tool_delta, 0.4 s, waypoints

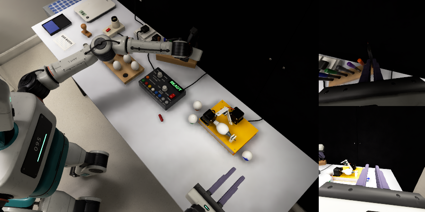R 200 787 184, 74 14 66, 66 7 -75, 25. L 120 891 800, 32 74 59, 88 1 -48, 9. Camera 979, -5 87 49, 100 6 0

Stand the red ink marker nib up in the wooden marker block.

R500500500500500500501 L498500505500505500495
